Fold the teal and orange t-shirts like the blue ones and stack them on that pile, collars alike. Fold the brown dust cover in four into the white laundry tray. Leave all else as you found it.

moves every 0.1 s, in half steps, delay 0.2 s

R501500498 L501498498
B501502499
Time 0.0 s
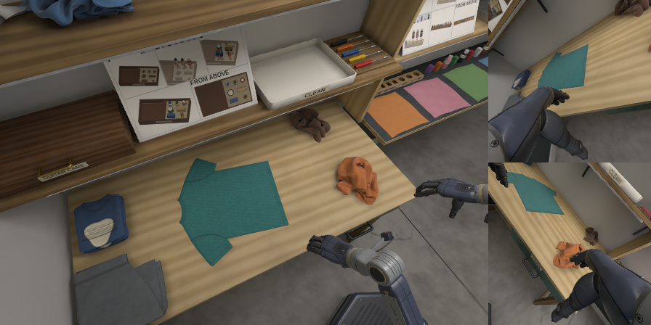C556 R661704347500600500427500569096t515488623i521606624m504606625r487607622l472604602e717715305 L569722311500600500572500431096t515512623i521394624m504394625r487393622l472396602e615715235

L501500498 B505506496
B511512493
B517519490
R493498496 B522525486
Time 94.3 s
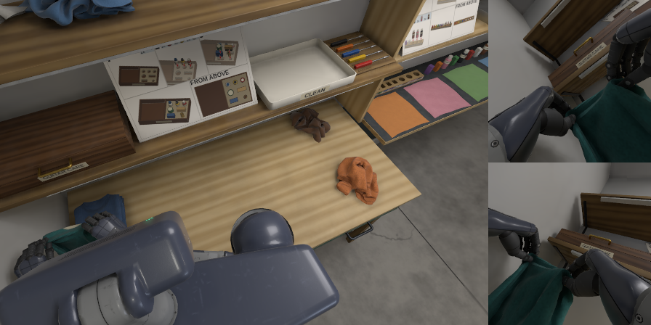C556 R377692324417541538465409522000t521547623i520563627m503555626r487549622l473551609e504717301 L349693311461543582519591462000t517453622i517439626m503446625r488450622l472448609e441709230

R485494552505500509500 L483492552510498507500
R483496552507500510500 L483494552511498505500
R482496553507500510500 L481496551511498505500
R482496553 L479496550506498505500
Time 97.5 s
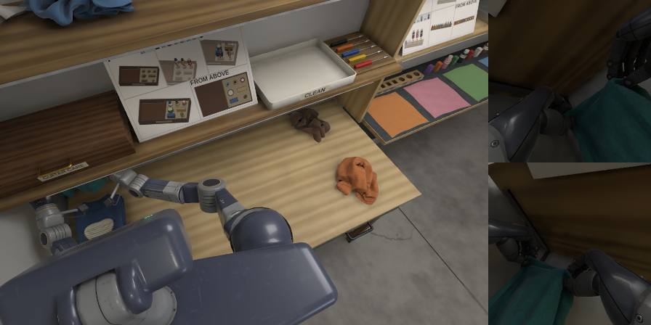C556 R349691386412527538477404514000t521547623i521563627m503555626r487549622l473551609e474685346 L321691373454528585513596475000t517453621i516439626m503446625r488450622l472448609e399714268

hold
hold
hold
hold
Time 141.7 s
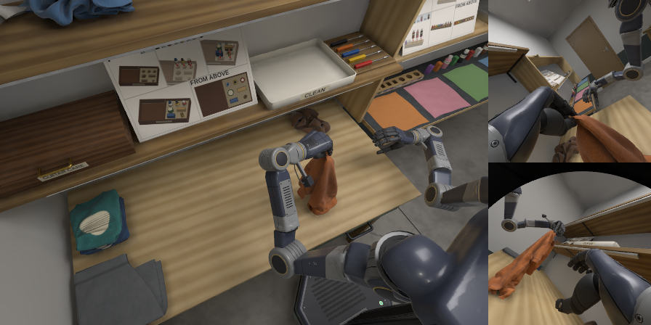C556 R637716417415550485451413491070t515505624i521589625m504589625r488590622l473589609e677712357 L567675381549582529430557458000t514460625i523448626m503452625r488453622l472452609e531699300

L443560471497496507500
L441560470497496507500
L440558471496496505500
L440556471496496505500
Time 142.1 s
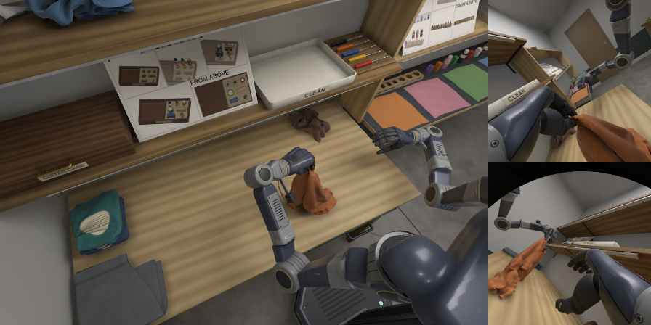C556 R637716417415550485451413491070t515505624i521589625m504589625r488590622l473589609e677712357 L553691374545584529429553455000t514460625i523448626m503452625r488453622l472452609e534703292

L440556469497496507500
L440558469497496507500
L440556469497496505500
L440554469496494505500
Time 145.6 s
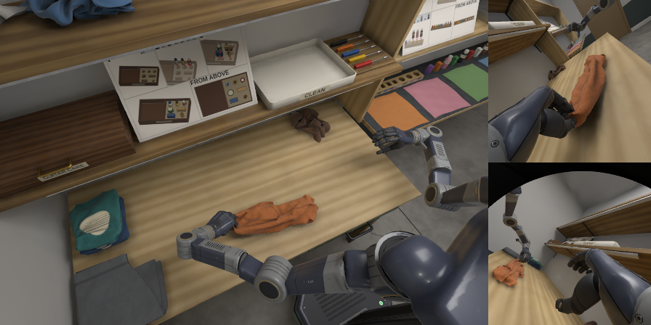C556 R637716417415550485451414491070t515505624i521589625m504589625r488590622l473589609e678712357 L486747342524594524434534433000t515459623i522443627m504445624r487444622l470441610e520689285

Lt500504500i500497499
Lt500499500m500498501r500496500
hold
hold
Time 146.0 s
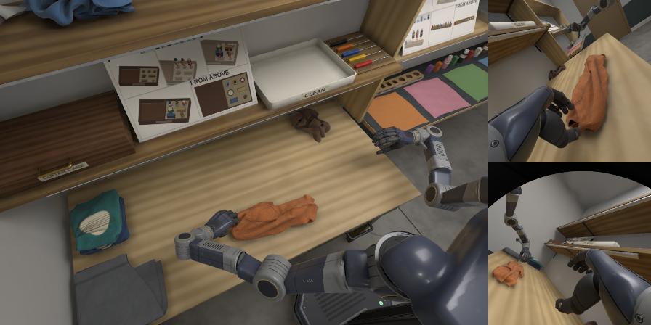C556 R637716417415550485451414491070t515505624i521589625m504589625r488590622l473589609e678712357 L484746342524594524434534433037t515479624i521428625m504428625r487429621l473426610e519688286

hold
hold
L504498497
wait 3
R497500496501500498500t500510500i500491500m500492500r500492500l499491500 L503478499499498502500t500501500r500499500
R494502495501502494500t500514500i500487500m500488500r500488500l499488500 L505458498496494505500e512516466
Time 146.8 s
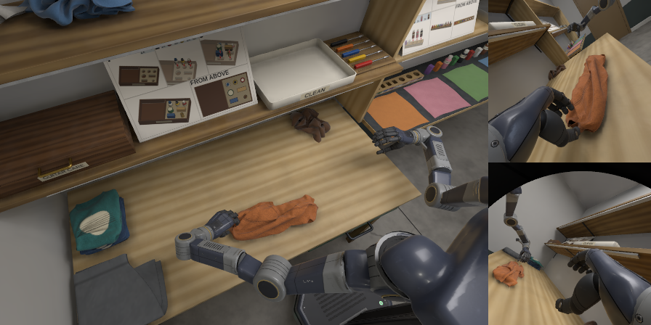C556 R637716417415550485451414491070t515505624i521589625m504589625r488590622l473589609e678712357 L485747342524594524434534433035t515478624i521428625m504428626r487428622l473426609e519688286

R491504491500504491500i500488500m500488500r500488500l499495500 L510442498495492506500
R487506489501504489500t500504500i500498500m500499500r500494500l500499500 L516434499494490508500
R483508490502504487500t501515497i500493499m500497499r500496500l500498500 L524448500492486507500
R481510489501504485500t501500500i500499500m500499500 L534468503491484505500
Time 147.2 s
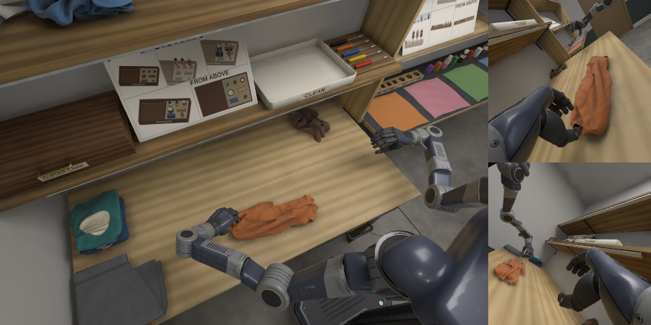C556 R636717416416553486448415492050t515515624i521579625m504580625r488580622l472579609e677712355 L485741342521595523435531430036t515479624i521428625m504428626r487427622l473426609e521692280

R480510490502504483500t501512498i500491499m500493499 L549482508491484505500
R481508489501504485500t500495501i500501500m500498500 L564486515494484504500
R481508489501506485500 L579488520494482504500
R481510489501506485500t499493501i500504501m500501501 L592490522494482504500
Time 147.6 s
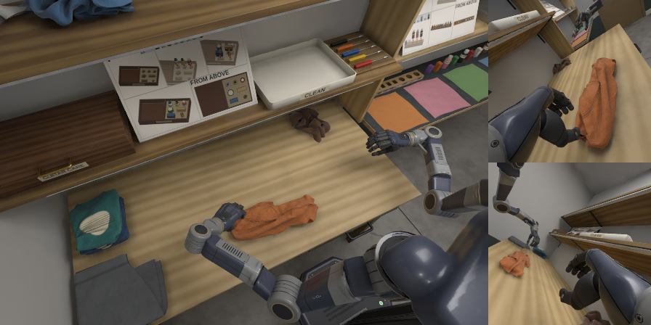C556 R632720414423563489437423493036t516524623i521573625m504575625r488575622l472577609e676714351 L492731343513598518443522421036t515479624i521428625m504428626r487427622l473426609e530699274

R481508489501504485500 L599492525494484504500e571542496
R481508489501504485500 L602494527494484504500e572536499
R480510490502506486500 L604494528494484504500
R481510489502506486500 L602496529494484504500
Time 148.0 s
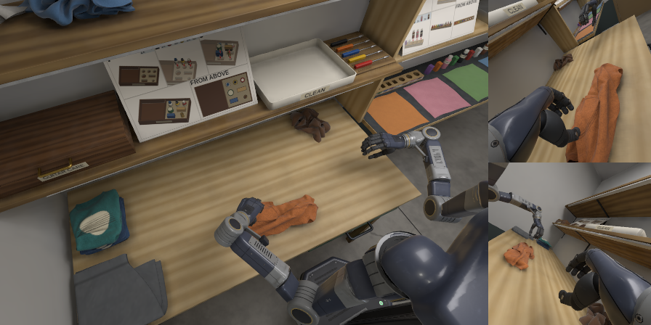C556 R627722412431572492428431495040t515520624i521575625m504575625r488575622l472577609e675715346 L511729348508599514453516413036t515479624i521428625m504428626r487427622l473426609e545709272

R481508489502504483500 L595498528494484504500
R479508488502504483500 L592498526492484503500
R479510488501506485500 L590502525492486503500
R479510488501506485500 L592506526495486502500
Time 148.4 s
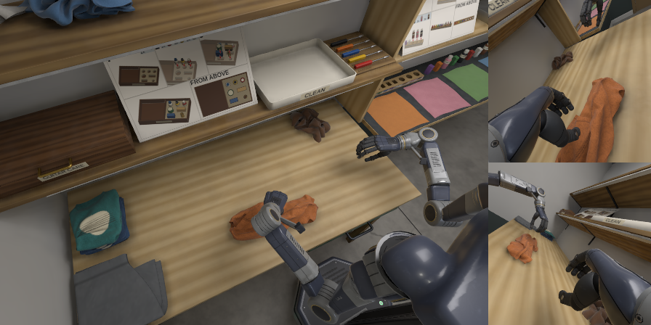C556 R624724410439579495421438497040t515520624i521575626m504575625r488575622l472577609e674716343 L530729353504599510463511408036t515479624i521428625m504428626r487427622l473426609e562716275

R479510488501504485500 L591510528495486502500
R480508490501504485500 L591516528495486502500
R478508490501504485500 L583520526495486502500
R479508488502506486500 L573524524496486500500
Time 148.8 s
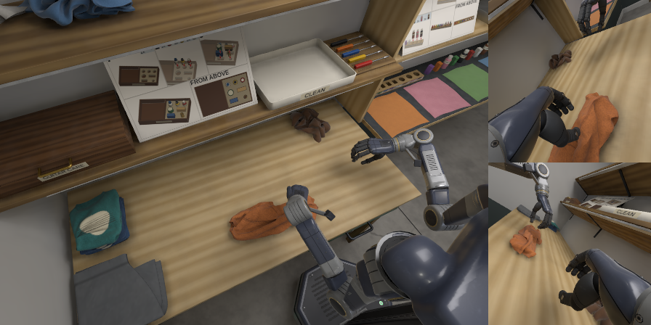C556 R619728408450587498413450500040t515520624i521575626m504575625r488575622l472577609e673717339 L552730360501600505475505403036t515479624i521428625m504428626r487427622l473426609e577718277

R479508488502506486500 L555530520497490501500e544496497
R481508489502504487500 L540534515497494501500e541494498
R486506491501502489500 L523534509e537494498
R492504494501502494500 L513534504500498500500e533494496
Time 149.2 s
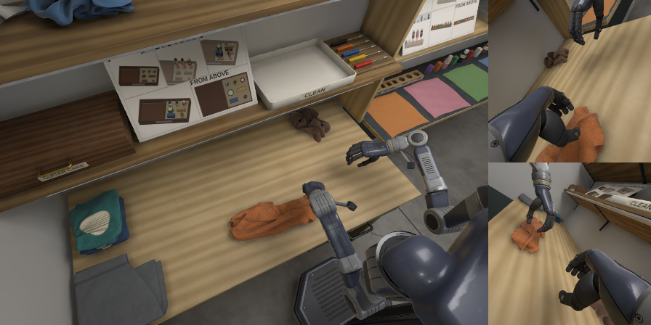C556 R614730406461592501408461503040t515520624i521575626m504575625r488575622l472577609e673717337 L568736366500600501485501401036t515479624i521428625m504428626r487427622l473426609e589717276

L506522501
R499498497
R499498497
hold
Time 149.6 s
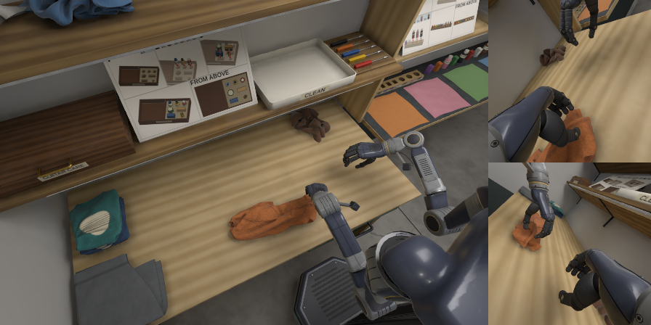C556 R613731405465594502406465505040t515520624i521575626m504575625r488575622l472577609e673717337 L572742368500600500487500401036t515479624i521428625m504428626r487427622l473426609e595716276

hold
hold
L499498497
R503500499 L497498496
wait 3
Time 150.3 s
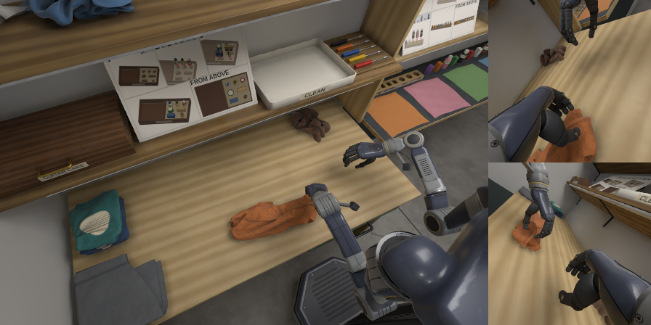C556 R613731405465594502406465505040t515520624i521575626m504575625r488575622l472577609e673717337 L572742368500600500487500401036t515479624i521428625m504428626r487427622l473426609e595716276

L501504498501500503500
L503510499502500505500
L503516499501500507500
L503520499502502510500
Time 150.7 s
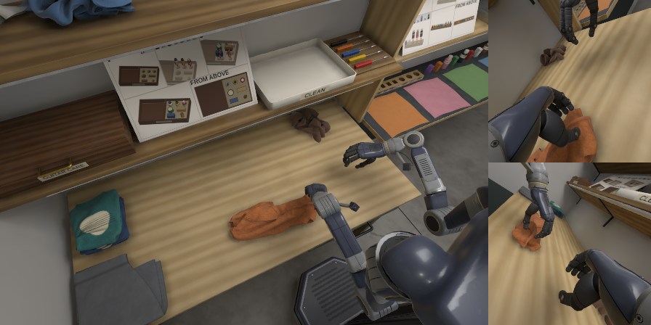C556 R613731405465594502406465505040t515520624i521575626m504575625r488575622l472577609e673717337 L571743368499600501487500401036t515479624i521428625m504428626r487427622l473426609e596715276

L503524499501502512500
L503528499500500513500
L503526499503500512500
L503522499504500511500
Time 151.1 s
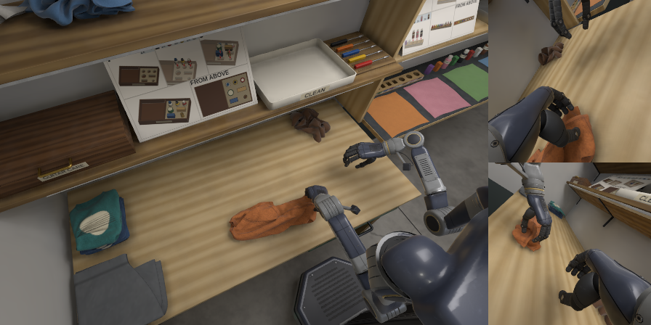C556 R613731405465594502406465505040t515520624i521575626m504575625r488575622l472577609e673717337 L572748368491600501486500401036t515479624i521428625m504428626r487427622l473426609e600714274

L503516499500500509500
L501512498501500507500
L501506498
hold
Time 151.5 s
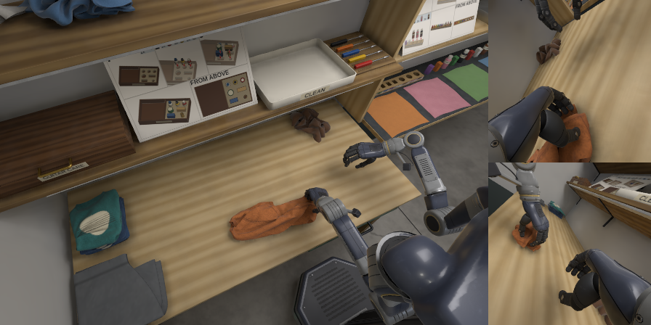C556 R613731405465594502406465505040t515520624i521575626m504575625r488575622l472577609e673717337 L572752368483599502486500401036t515479624i521428625m504428626r487427622l473426609e605712272

hold
Lt500495500i500505500m500506500r500505500l500504500
hold
Lt500495500i500505500m500506500r500505500l500504500
Lt500496500i500505500m500506500r500506500l500505500
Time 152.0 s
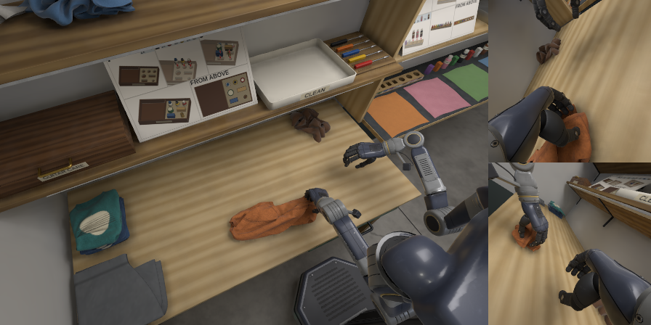C556 R613731405465594502406465505040t515520624i521575626m504575625r488575622l472577609e673717337 L572753368483598503486500401033t515478624i521429625m504429626r487428622l473427610e605712272

Lt500496500i500505500m500506500l500505500
Lt500496500i500505500m500506499r500506500l500505500
Lt500496500i500505500m500506499r500506500l500506500
Lt500496500i500505500m500506500r500506500l500506500
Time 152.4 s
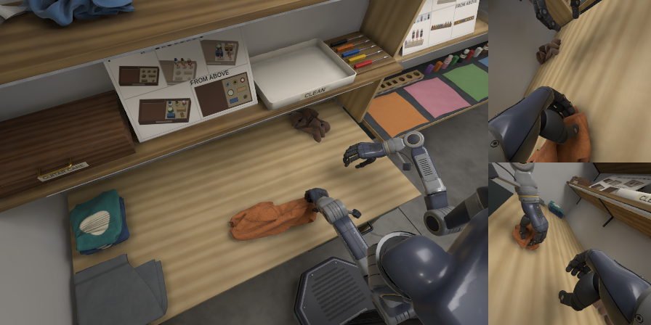C556 R613731405465594502406465505040t515520624i521575626m504575625r488575622l472577609e673717337 L572753368483598503486500401018t515471624i521437625m504439626r487436622l473434610e605712272

Lt500496500i500505500r500506500l500506500
Lt500495500i500506500m500505500r500506500l500506500
Lt500495500i500506500m500506500r500506500l500506500
Lt500495500i500506500r500506500l500506500
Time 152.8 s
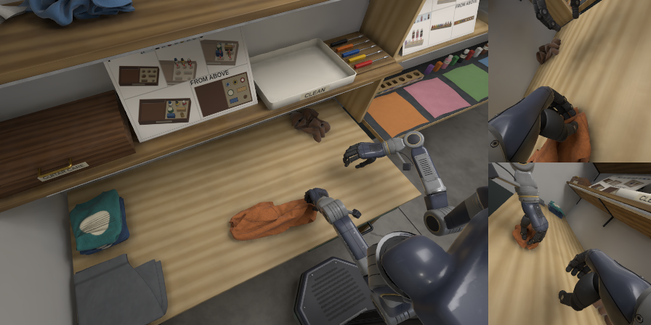C556 R613731405465594502406465505040t515520624i521575626m504575625r488575622l472577609e673717337 L572753368483598503486500401007t515467624i521443626m504445626r487444622l472441610e605712272

Lt500495500i500506499m500506500r500506499l500506500
Lt500494499i500506498l500505499
Lt500492499m500504499
Lt501483494i498510496m500506496
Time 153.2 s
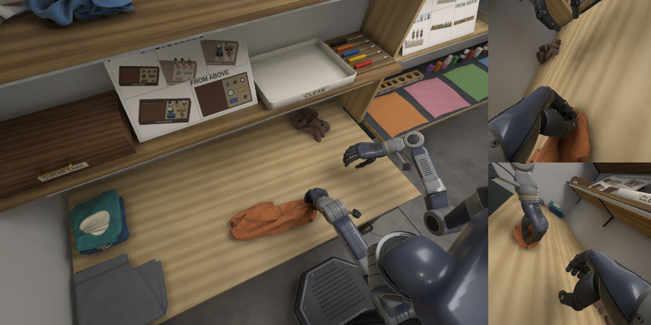C556 R613731405465594502406465505040t515520624i521575626m504575625r488575622l472577609e673717337 L572753368483598503486500401000t515464625i522448626m504450626r487451622l472448610e605712272

Lt503470487i497517493m501510494
Lt505460478i497524489m502513492
hold
Lm502514493
Lm504513493
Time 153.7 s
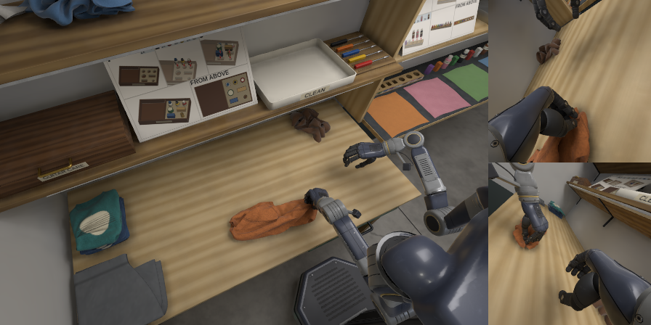C556 R613731405465594502406465505040t515520624i521575626m504575625r488575622l472577609e673717337 L572753368483598503486500401000t514461625i523450626m503450626r487452621l472451609e605712272

L500498496
Li497521489
Lt508464480
hold
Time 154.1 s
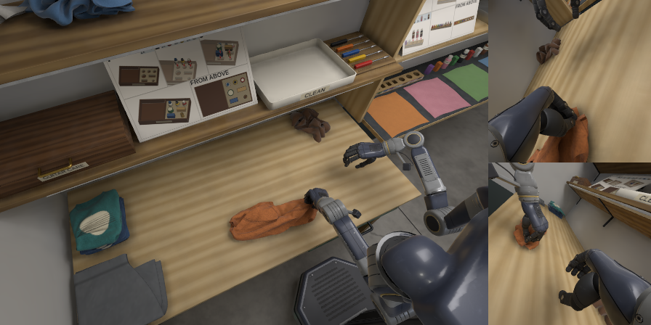C556 R613731405465594502406465505040t515520624i521575626m504575625r488575622l472577609e673717337 L572753368483598503486500401000t512458624i521452625m502450627r487453621l472451609e606712272

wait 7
L499490497499500497500
L500480496498500495500
L500470496499500493500e491504509
L500464496499500493500e488506512
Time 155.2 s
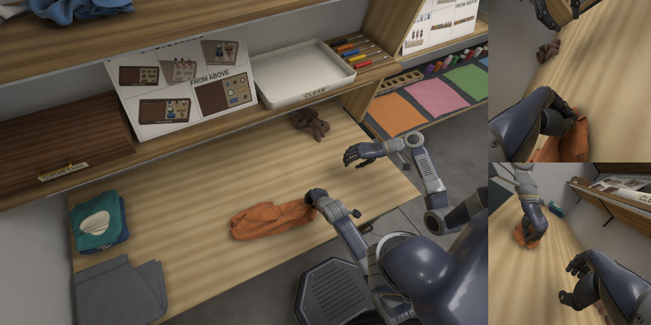C556 R613731405465594502406465505040t515520624i521575626m504575625r488575622l472577609e673717337 L572752368483599502486500401000t512458624i522452625m501450627r487453621l472451609e605712272

L501460494498500490500e479508512
L502458492499500488500
L502460483499502488500
L500464473498502490500
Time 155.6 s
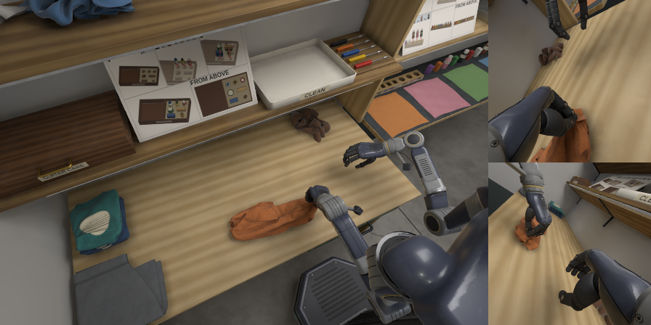C556 R613731405465594502406465505040t515520624i521575626m504575625r488575622l472577609e673717337 L572745367489599501486499401000t512458624i522453625m501450627r487453621l472451609e602713274

L500470467499502493500
L501474465499504493500
L501482470499504493500
L498488477t508464480
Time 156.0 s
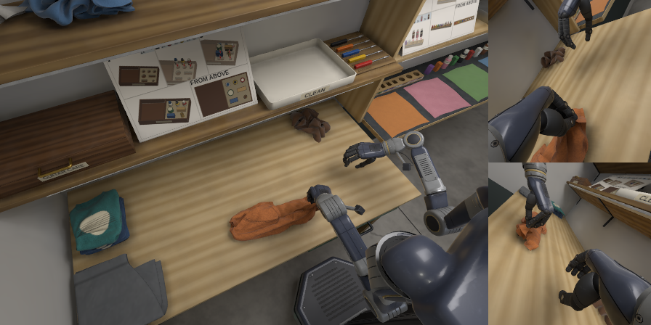C556 R613731405465594502406465505040t515520624i521575626m504575625r488575622l472577609e673717337 L573737362496600500485500401000t512458624i522453625m501450627r487453621l472451609e602713274

L500494487
L498498495498500499500
hold
hold
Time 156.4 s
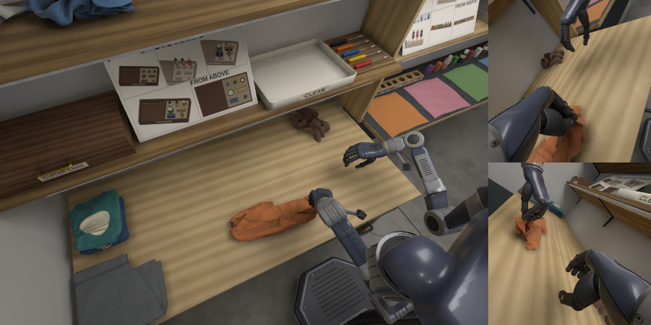C556 R613731405465594502406465505040t515520624i521575626m504575625r488575622l472577609e673717337 L573734358500600500483500401000t512458624i522453625m501450627r487453621l472451609e605712274

L501500498
hold
R498498495501500498500 L502498496
R491500491500500496500 L498498490
R478500485500500496500 L493498483
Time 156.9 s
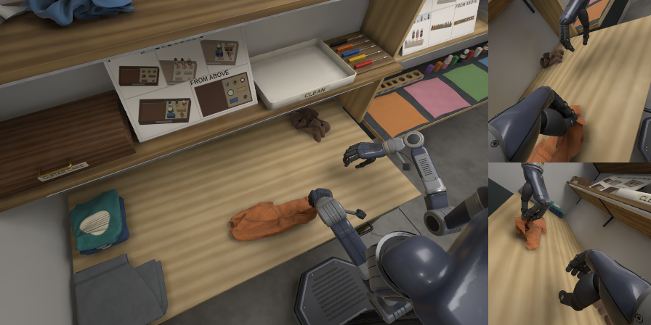C556 R613731405465594502406465505040t515520624i521575626m504575625r488575622l472577609e673717337 L573734358500600499483499401000t512458624i522453625m501450627r487453621l472451609e604713274

R466502479500502491500 L491496473
R455502474499502488500 L488494465
R448504470500502487500 L483494461
R443506466501502485500 L480494459
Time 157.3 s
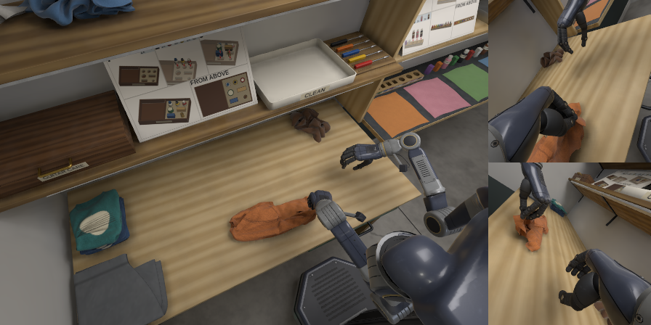C556 R608732402470595502405470505040t515520624i521575626m504575625r488575622l472577609e673717336 L571734354500600499483499401000t512458624i522453625m501450627r487453621l472451609e607712274

R441510465499502484500 L479496461e523490507
R441510465499502484500 L476498462e520492510
R444512464500502487500 L475498464500500500500e509498509
R445512462501502489500 L474498466
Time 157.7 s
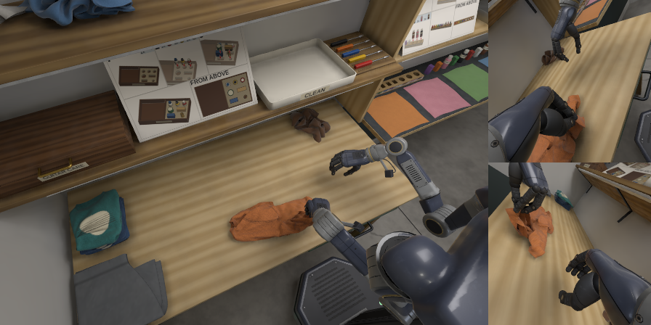C556 R598733396479598501402479507040t515520624i521575626m504575625r488575622l472577609e672717337 L568733347500600500483500401000t512458624i522453625m501450627r487453621l472451609e612709274

R444514460500502491500 L472500466500498500500
R442514459500500491500 L469500467500496500500
R445516458500500491500 L468500469500494500500
R447520462500500491500 L468500469500494500500
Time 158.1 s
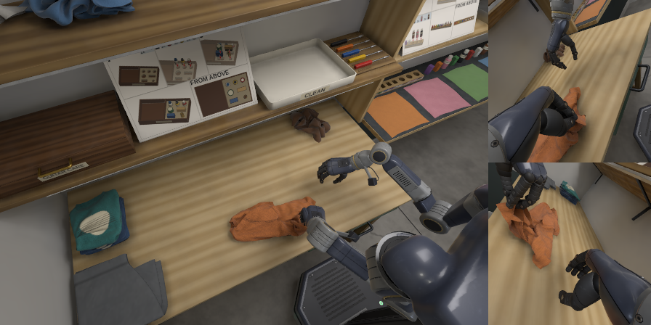C556 R584737387490600501401490508040t515520624i521575626m504575625r488575622l472577609e669716341 L561732339500600500484500401000t512458624i522453625m501450627r487453621l472451609e614709276

R452524466500500491500 L468502469500496500500
R457528470500500491500 L467502471500496500500
R466534479 L467502475500494500500
R476538486 L471504477
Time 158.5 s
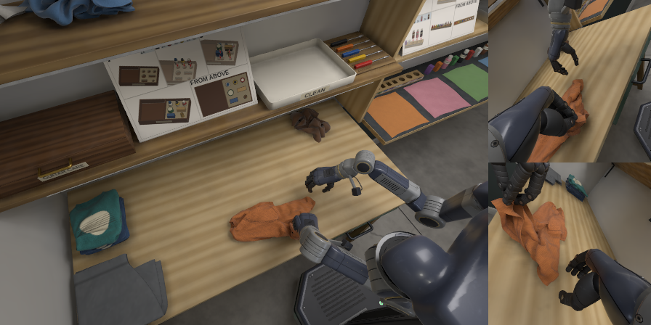C556 R573741379498600500400498508040t515520624i521575626m504575625r488575622l472577609e664715345 L554733332500600500488500401000t512458624i522453625m501450627r487453621l472451609e612710278

R485536490500500500500 L477504482500496500500
R492528494 L485500489
R497514496 L494500495
L499500497
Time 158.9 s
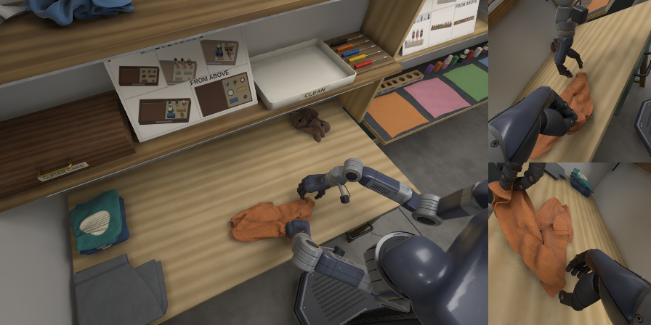C556 R567749376501600500400501508040t515520624i521575626m504575625r488575622l472577609e662715346 L547734327500600501491501400000t512458624i522453625m501450627r487453621l472451609e608712280

hold
hold
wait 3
L503500499
hold
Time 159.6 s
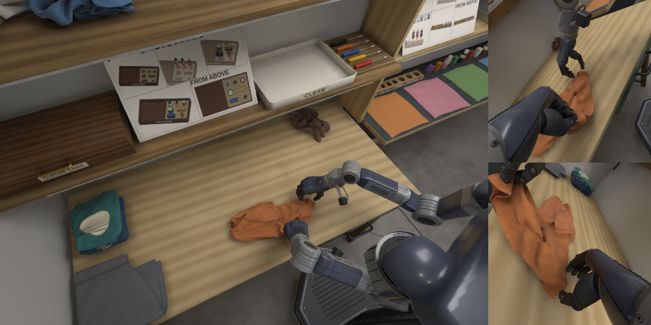C556 R566751375501600500400501508040t515520624i521575626m504575625r488575622l472577609e662715346 L547734327500600500492500400000t512458624i522453625m501450627r487453621l472451609e607712280

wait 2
R503502495
R503504488
R503508484499500502500
R503512484
R503516488
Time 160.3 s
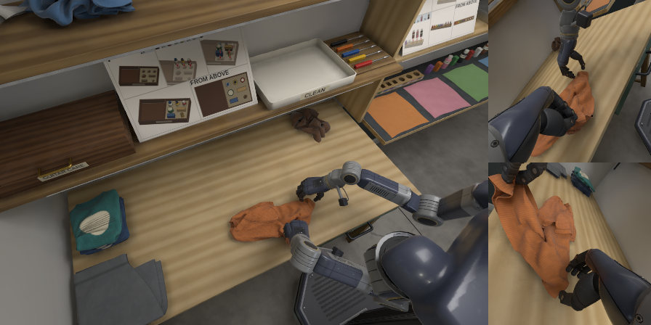C556 R566752374501600500400501508040t515520624i521575626m504575625r488575622l472577609e662715345 L547734327500600500491500400000t512458624i522453625m501450627r487453621l472451609e607712280

R503518493
R504516497
R503512499
R500506500
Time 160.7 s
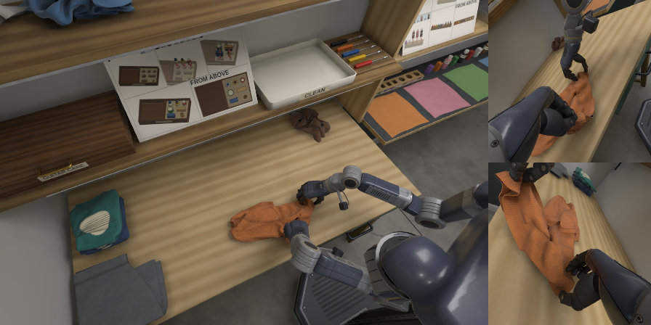C556 R567755372500600500400500508040t515520624i521575626m504575625r488575622l472577609e664715343 L547734327500600500492500400000t512458624i522453625m501450627r487453621l472451609e607712280

R501502498
hold
hold
hold
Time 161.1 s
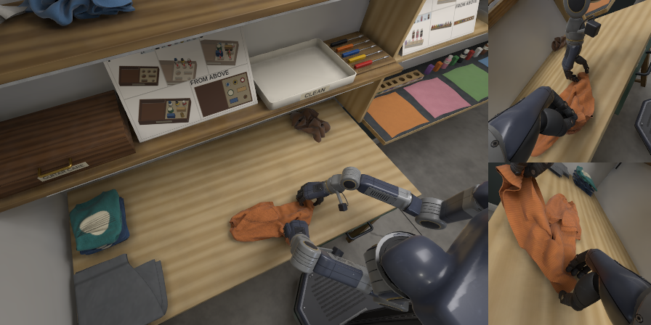C556 R567757372500600500400500508040t515520624i521575626m504575625r488575622l472577609e664716343 L547734327500600500491500400000t512458624i522453625m501450627r487453621l472451609e607712280

R501502498
hold
R503504499
hold
R503504499
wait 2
R501506498t500505500i500495500m500495500r500495500l500494500
hold
R501504498i500495500m500495500r500495500l500495500
R501506498t500503500i500494500m500495500r500495500l500495500
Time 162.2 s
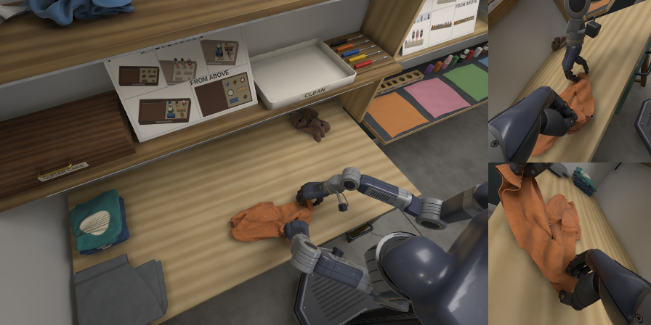C556 R566758372499600500400499508036t515522624i521572626m504572625r488572622l472573609e664716343 L547734327500600500492500400000t512458624i522453625m501450627r487453621l472451609e607712280

Rt500503500i500494500m500495500r500495500l500495500
R503506499t500503500i500494500m500495500r500495500l501495500
R503506499t500503500i500494500m500495500r500495500l501495500
R501508498t500504500i500494500m500495500r500495500l500495500
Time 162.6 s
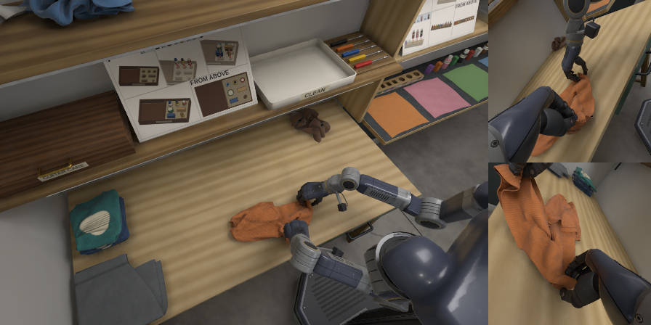C556 R566757372499600500400499508026t515526624i521567626m504566625r488566622l472567609e664715343 L547734327500600500492500400000t512458624i522453625m501450627r487453621l472451609e607712280

R501508498t500504500i500494500m500495500r500495500l500495500
R503508499t500504500i500493499m500495500r500495500l500495500
R503508499t500504500i500493499m500495500r500495500l500495500
R503506499t500504500i500494500m500495500r500495500l500495500
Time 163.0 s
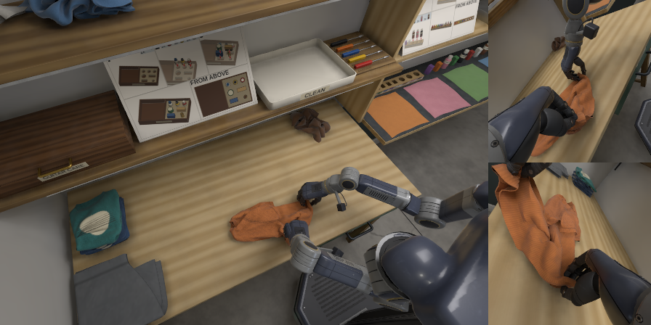C556 R565757372499600500400499508017t515530624i521561626m504561625r488560622l472561609e663715344 L547734327500600500492500400000t512458624i522453625m501450627r487453621l472451609e607712280

R501506498t500504500i500495500m500495500r500495500l500495500
Rt500504500i500495500m500495500r500495500l500495500
R504508497t500505500i500494499m500495500r500495500l500495500
R504508497t500506500i500494499m500495500r500495500l500495500
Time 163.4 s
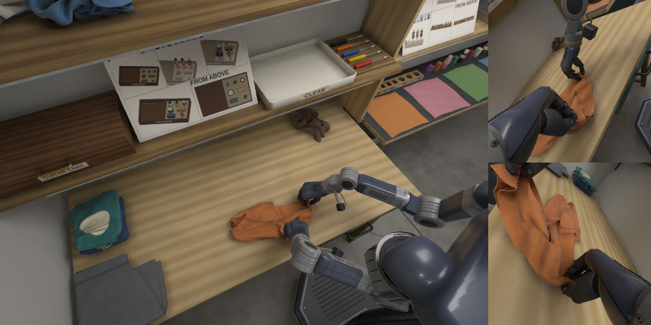C556 R565757372499600500400499508006t515534624i521554626m504554625r488554622l472555609e663715344 L547734327500600500492500400000t512458624i522453625m501450627r487453621l472451609e607712280

Rt500507500m500494500
Rt500511497i499494498m500497499
R505508498t502527489i498485494m501492496
R505508498t504540480i497478489m501488493
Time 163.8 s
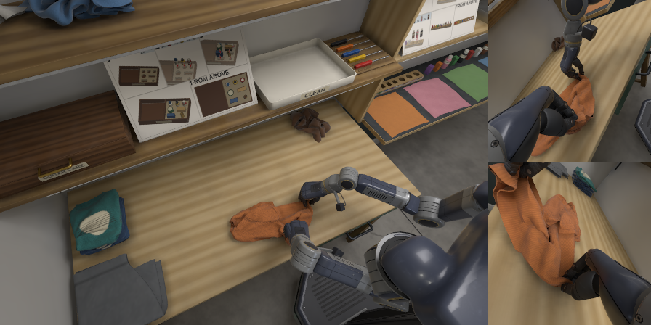C556 R564757372499600500400499508002t515534626i522551626m504550626r488548622l472549609e662715344 L547734327500600500492500400000t512458624i522453625m501450627r487453621l472451609e607712280

Rt505542478i497476488m501487493
hold
hold
hold
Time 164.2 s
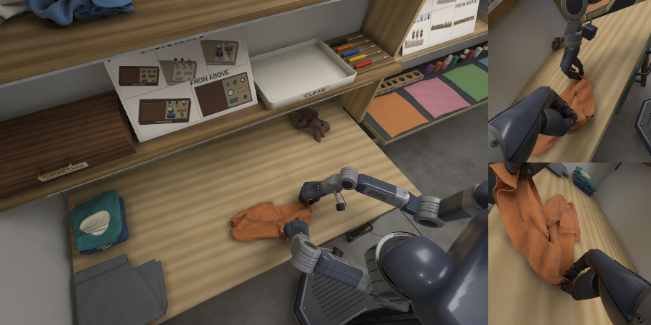C556 R565757372499600500400499508000t516536625i522551626m508550626r488547622l472548609e662715344 L547734327500600500491500400000t512458624i522453625m501450627r487453621l472451609e607712280

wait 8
R505492498499502502500 L496486498502498501500
R507474499501504503500 L489474499506494501500
R507450503502508505500 L482460500512492499500
R509434504501510507500 L478448500514490498500
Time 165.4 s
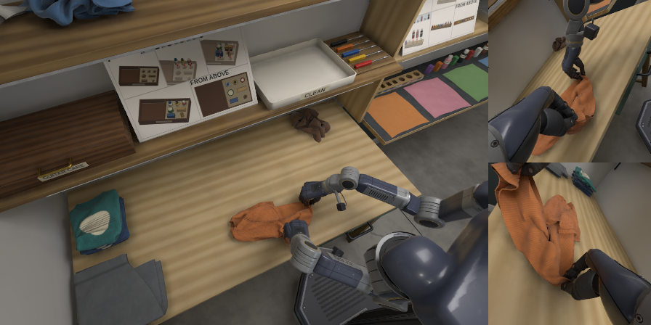C556 R565756372499600500400499509000t516536625i522551626m508551626r488547622l472548609e663715344 L546732327500600502493502400000t512458624i522453625m501450627r487453621l472451609e607712280

R509422504502512510500 L474438503518488500500
R511414505502514510500 L475432506520488501500
R512412503502514510500 L477432511518490500500
R512412503502514510500 L477432516518496500500
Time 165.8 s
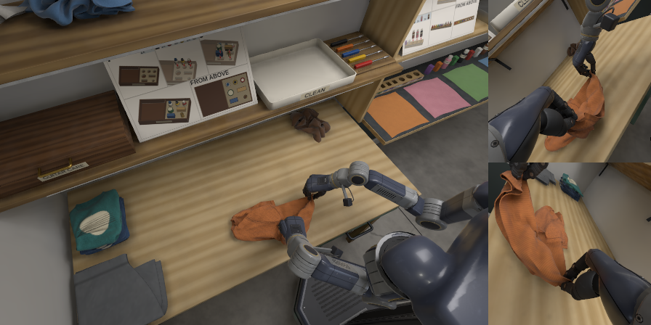C556 R566743373494600501401493516000t516536625i522551626m508551626r488547622l472548609e664716342 L541722328500599512500512401000t512458624i522453625m501450627r487453621l472451609e600715281

R511412505502514510500 L478432518518500500500
R510412507502514510500 L478432518518500500500
R511412505505514513500 L479432521518500500500
R512412503507516517500 L478432523517500502500
